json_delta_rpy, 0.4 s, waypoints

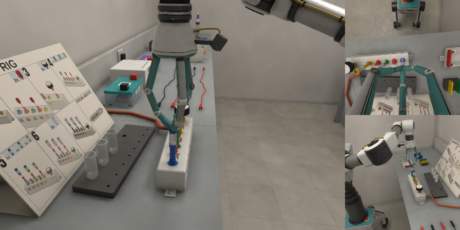R 577 -75 153, 0 0 -100, 51 86 0, 0, tips 0 -3 199, 4 3 199, -5 3 198. Camera 486 400 393, 17 -89 -41, -98 -19 1

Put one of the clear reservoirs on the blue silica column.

{"arm": {"position": {"x": 7.7, "y": 1.8, "z": 7.0}, "rotation": {"roll": 0.0, "pitch": 0.0, "yaw": -0.3}, "grip": 0.01, "thumb": {"thumb_x": 0.0, "thumb_y": 5.5, "thumb_z": -3.5}, "index": {"index_x": -8.0, "index_y": -5.5, "index_z": -4.5}, "middle": {"middle_x": 8.0, "middle_y": -5.5, "middle_z": -4.0}}}
